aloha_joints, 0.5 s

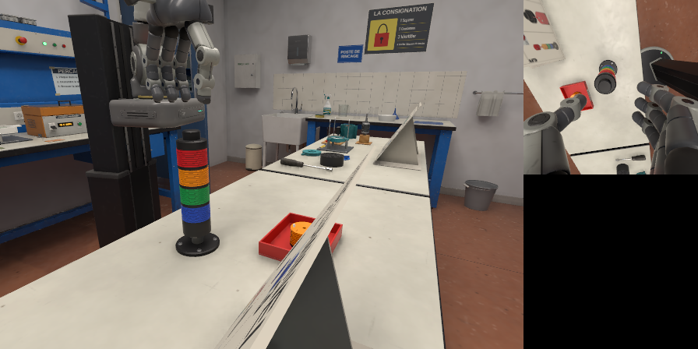R joints 43 9 -10 113 -17 68 140, 341 -360 1186, 0 0 -100, -85 53 -1, 84, tips 0 -54 176, 30 53 178, 0 53 178, -30 53 178. Torso joints 873. Base. Camera 590 -864 1191, -19 94 -29, 98 20 1
[0.742, 0.156, -0.180, 1.967, -0.293, 1.191, 2.438, 0.55, 0.000, -0.054, 0.176, 0.030, 0.053, 0.178, 0.000, 0.053, 0.178, -0.030, 0.053, 0.178, 0.873, 0.000, 0.000, 0.000]

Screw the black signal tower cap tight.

[0.721, -0.046, -0.182, 2.112, -0.361, 1.267, 2.451, 0.62, 0.000, -0.060, 0.176, 0.030, 0.058, 0.178, 0.000, 0.059, 0.178, -0.030, 0.058, 0.178, 0.873, 0.000, 0.000, 0.001]
